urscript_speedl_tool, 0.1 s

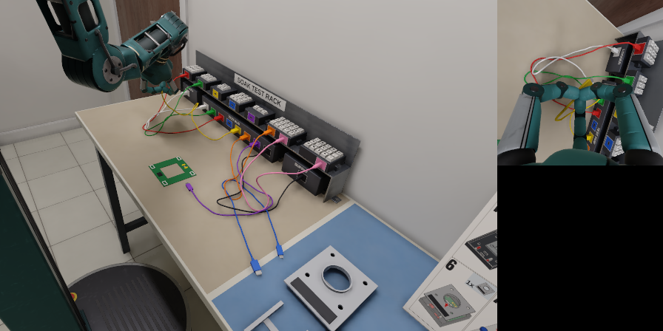R -241 417 926, -1 83 56, 84 -29 45, 0, tips 0 -9 137, 5 3 135, -9 5 137. Base. Camera 554, 6 60 80, 100 -9 0

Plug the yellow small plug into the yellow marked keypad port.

speedl(in_tool([-0.039, 0.128, 0.037, -0.57, -0.42, 1.17]), a=5)
rq_move(255)
set_thumb([0.000, 0.000, 0.000])
set_index([0.000, 0.000, 0.000])
set_middle([0.000, 0.000, 0.000])
set_base([0.000, 0.000, 0.00])
